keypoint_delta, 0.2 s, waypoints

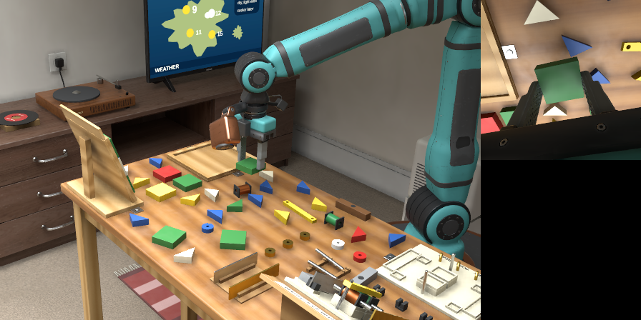R 46 621 1344, 0 100 -1, 73 -1 -68, 52. Base. Camera 702, 1 42 91, 100 -3 0

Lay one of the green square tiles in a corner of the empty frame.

R490501571505499495493501510 B500500500
